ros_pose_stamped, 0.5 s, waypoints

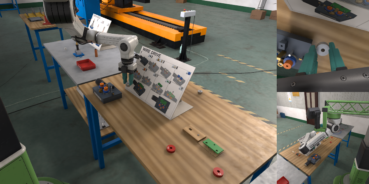R 604 -133 118, 0 0 -100, 13 -99 0, 28. Base. Camera -229 -779 695, 70 48 -52, 57 -82 0
pose: {position: {x: 0.6038, y: -0.1331, z: 0.1182}, orientation: {x: 0.998, y: 0.065, z: 0.002, w: 0.000}}
gripper: {position: 0.0285}
base: {forward: 0.0000, left: 0.0000, turn_left: 0.000}

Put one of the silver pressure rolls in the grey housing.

pose: {position: {x: 0.5937, y: -0.0126, z: 0.1182}, orientation: {x: 0.998, y: 0.059, z: 0.005, w: 0.002}}
gripper: {position: 0.0005}
